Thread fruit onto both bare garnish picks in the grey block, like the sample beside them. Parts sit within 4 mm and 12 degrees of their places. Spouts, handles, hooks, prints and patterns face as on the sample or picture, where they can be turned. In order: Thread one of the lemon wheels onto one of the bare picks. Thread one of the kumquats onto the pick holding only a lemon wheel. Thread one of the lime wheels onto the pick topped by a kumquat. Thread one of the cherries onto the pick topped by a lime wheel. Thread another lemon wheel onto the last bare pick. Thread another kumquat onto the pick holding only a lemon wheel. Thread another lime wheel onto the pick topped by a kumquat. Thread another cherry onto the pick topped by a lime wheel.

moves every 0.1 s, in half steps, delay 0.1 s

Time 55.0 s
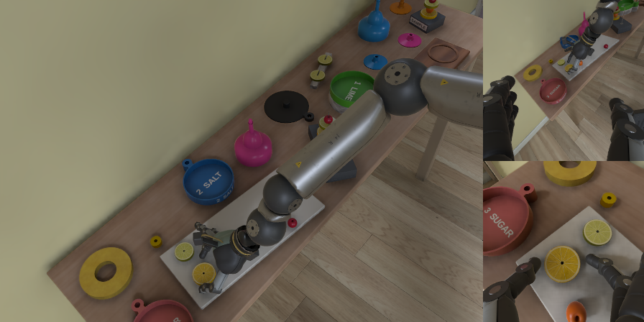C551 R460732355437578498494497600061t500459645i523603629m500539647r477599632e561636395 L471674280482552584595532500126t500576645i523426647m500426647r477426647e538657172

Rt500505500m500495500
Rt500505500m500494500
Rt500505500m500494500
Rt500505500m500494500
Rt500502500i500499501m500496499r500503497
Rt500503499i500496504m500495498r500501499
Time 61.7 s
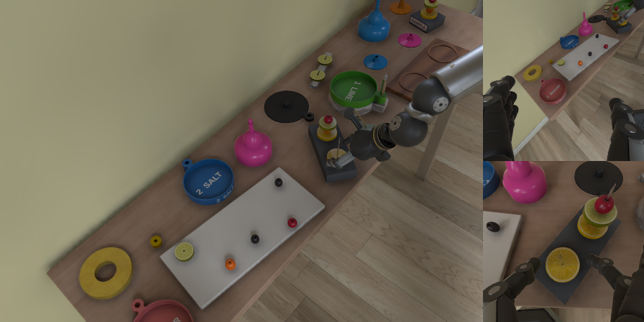C551 R544721430452578541562497579063t500458645i523603629m500539647r477600632e642625427 L472674280482552584595532500126t500576645i523426647m500426647r477426647e538657172

R490410487500496500500r500503498
R478420475500492500500t500502500m500498500r500504497
R458448455500486500500t500505500m500495500e457474508
R441480439500482500500t500509500m500491500e431482510
R434502432502478502500t500511500m500489500
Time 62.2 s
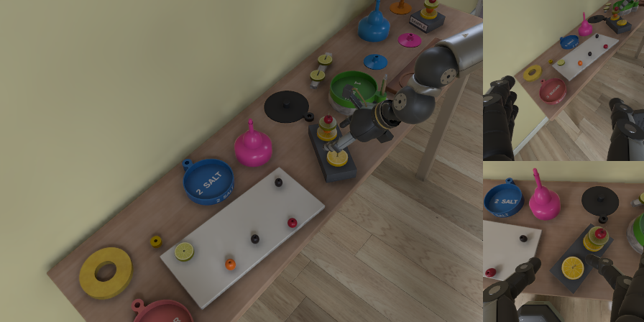C551 R539701424449577537557498582060t500460645i523603629m500538647r477602630e641617427 L472674280482552584595532500126t500576645i523426647m500426647r477426647e538656172

R434508430502476502500m500493500
R434508428500478502500t500503500i500498502m500495499r500500499
R433508426500478502500t500501500i500499500m500499500r500502498
R434510428500476502500t500503500m500497500r500502498
R431508427500476502500t500502500m500497500e422506489
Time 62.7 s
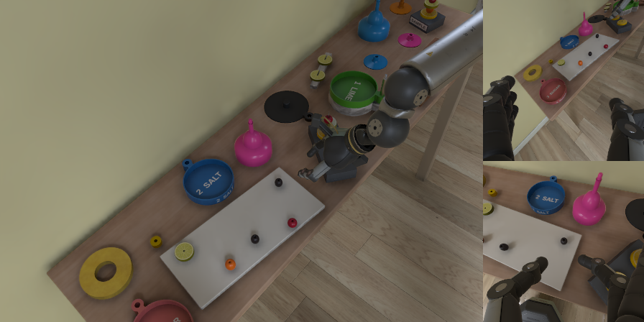C551 R520703405441576527538497592041t500469645i523602630m500528646r477599632e620618428 L472674280482552584595532500126t500576645i523426647m500426647r477426647e538657172

R432508429500476502500t500503499i500501500m500496499r500501499e421502487
R432508429501476504500t500503500i500504496m500499500r500503497
R434510428500478502500i500504497m500497500r500503498
R434508428500478502500t500502500i500499501m500497500r500501499
R434508428500476502500t500501500i500502499m500500501r500503497
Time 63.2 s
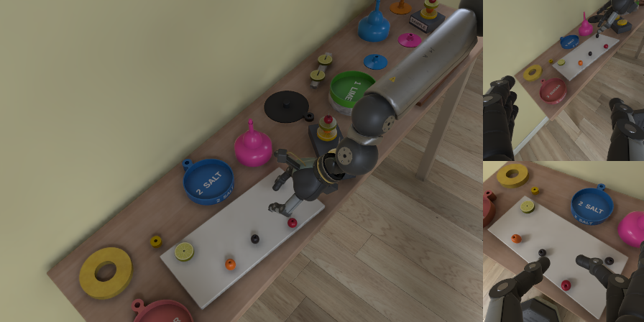C551 R501706385436575513517497598034t500472645i523601630m500525646r477600632e599620424 L471674280482552584595532500126t500576645i523426647m500426647r477426647e538657172

R434510428500476502500m500502500
R434510430501478504500
R436516434501478504500m500501500
R448536445500482502500i500502498
R465550462500488502500
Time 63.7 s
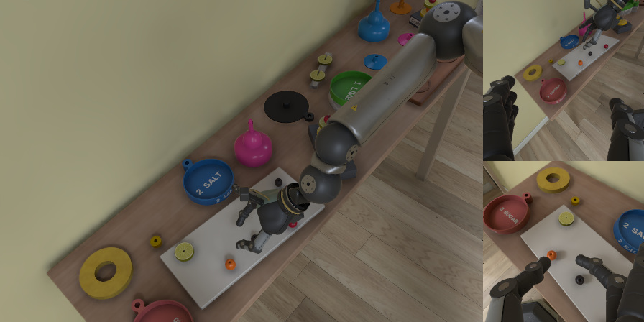C551 R481710365433574499495497600034t500473645i523601631m500525646r477602629e581625415 L471674280482552584595532500126t500576645i523426647m500426647r477426647e538657172

R483550480500492502500
R497538494
R502520500
hold
hold
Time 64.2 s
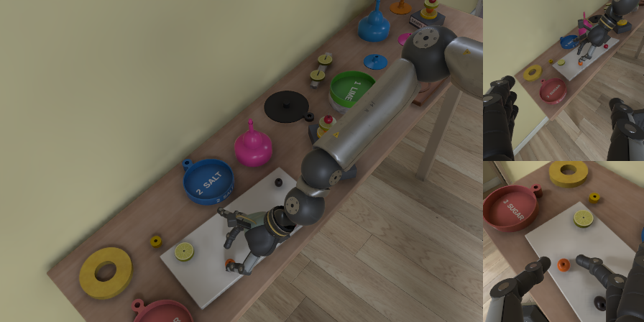C551 R476721359433574495489496599034t500473645i523601631m500525647r477602629e575632410 L472674280482552584595532500126t500576645i523426647m500426647r477426647e538657172

hold
R502516502e487490492
R502534502e480490487
R500538500500500500500
R502536500t500502500i500502498m500498500
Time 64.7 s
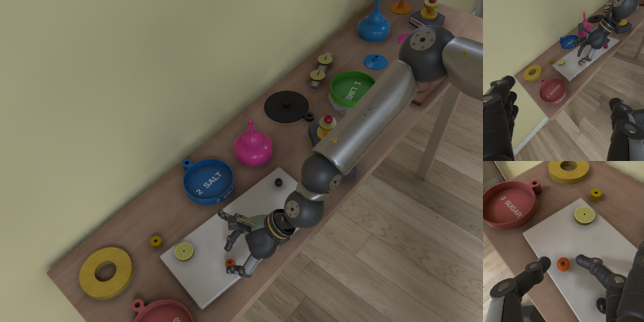C551 R476725359433574495489496599034t500473645i523601631m500525647r477602629e573631408 L472674280482552584595532500126t500576645i523426647m500426647r477426647e538657172

R504524501t500505500m500495500
R504510499m500495500
Rt500505500m500495500
Rt500505500m500495500
Rt500505500m500495500
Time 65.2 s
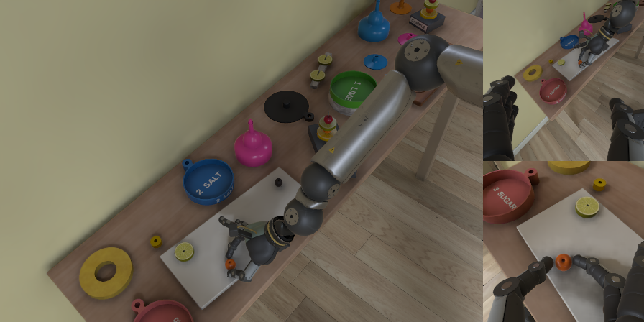C551 R476731359433574495489496599025t500477645i523600631m500520647r477602629e572634407 L472674280482552584595532500126t500576645i523426647m500426647r477426647e538657172

Rt500505500m500495500
Rt500501500m500498499
Rt500502499i500500499m500495498r500497503
R502496502t500503499i500499501m500494498r500495504
R505482503t500504499i500499501r500494505
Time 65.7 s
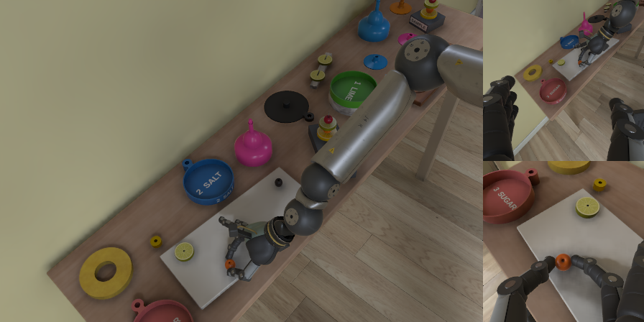C551 R476731359433574495489496599019t500480645i523600632m500517647r477602629e572634407 L471674280482552584595532500126t500576645i523426647m500426647r477426647e538657172

R509468505500502500500
R523458523500508500500i500499500r500496503
R542454543500516500500
R554454557500520500500
R561456564500524500500i500496503r500498501
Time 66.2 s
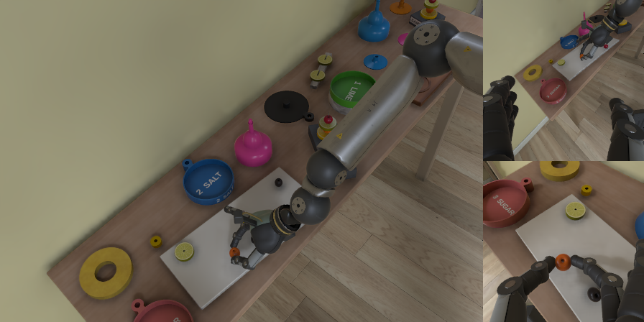C551 R480722364433574500495496600018t500480645i523597634m500517647r477595635e577628412 L471674280483552584595532500126t500576645i523426647m500426647r477426647e538657172

R562458566500526500500
R562460566500526500500
R562460566500524500500
R564458568500524500500
R562458568500526500500
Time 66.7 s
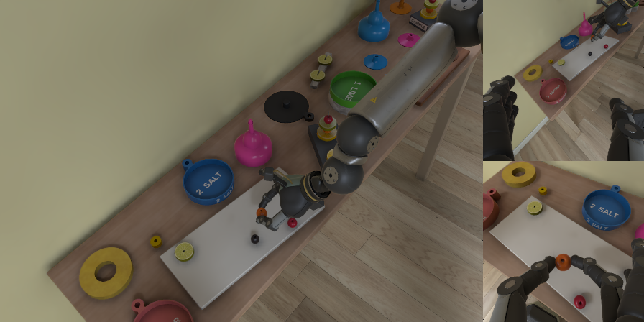C551 R497711383434574515518496598018t500481645i523593637m500517647r477593636e593621422 L471674280482552584595532500126t500576645i523426647m500426647r477426647e538657172

R562458566500526500500
R562460566500526500500
R562462568500526500500e556472510
R564472570500522498500e562476510
R566480572500520498500e570488511
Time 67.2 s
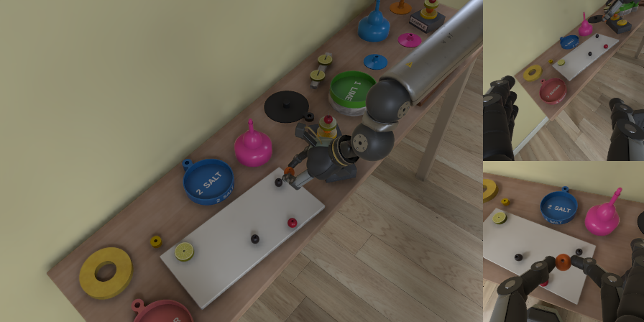C551 R513700402440574530542497591018t500481645i523593637m500517647r477593636e610614427 L472674280483552584595532500126t500576645i523426647m500426647r477426647e538657172

R569490573500520500500e579496505
R569498573500518500500
R567500574502516500500
R562498568500516500500
R547498550500512500500
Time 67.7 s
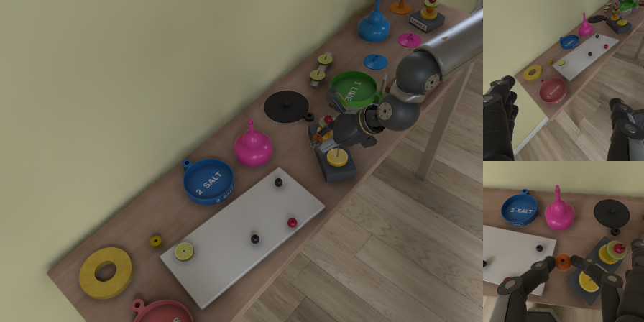C551 R531698422446574541557496582018t500481645i523593637m500517647r477593636e632614428 L472674280482552584595532500126t500576645i523426647m500426647r477426647e538657172

R531498532502508500500
R514500516
hold
hold
hold
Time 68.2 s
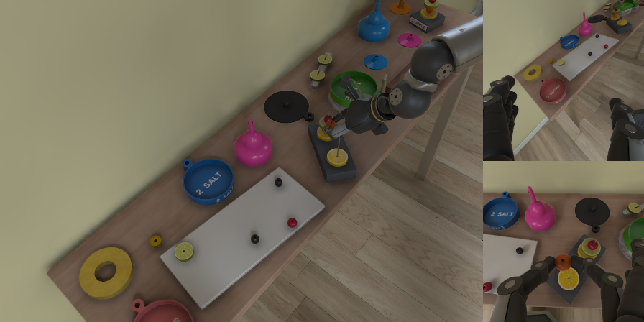C551 R538698431449574544562496578018t500481645i523593637m500517647r477593636e641615427 L472674280482552584595532500126t500576645i523426647m500426647r477426647e538657172

hold
hold
R514502496
R525508492
R531510492
R529508494
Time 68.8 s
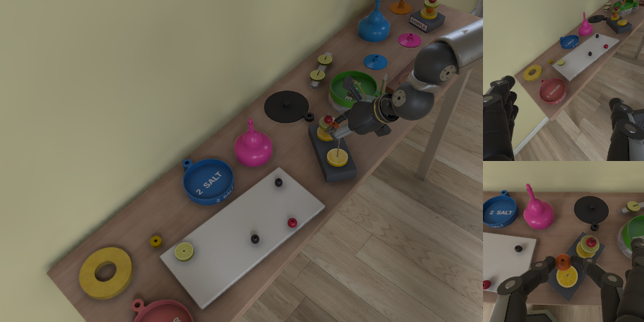C551 R541699430449574544562496578018t500481645i523593637m500517647r477593636e644616427 L471674280482552584595532500126t500576645i523426647m500426647r477426647e538657172

R520512495
R508516497
R500518500
R500522500
R502534500e492508503
